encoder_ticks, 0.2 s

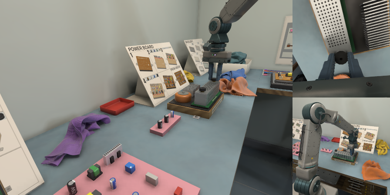R joints -3 22 -26 110 13 50 71, 496 -140 911, 0 0 -100, 99 -17 0, 25. Torso joints 442. Base. Camera 309 660 1105, 56 -76 -35, -81 -58 -4
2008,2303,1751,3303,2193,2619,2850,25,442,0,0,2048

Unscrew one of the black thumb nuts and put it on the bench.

2068,2294,1824,3302,2155,2615,2552,16,442,0,0,2048
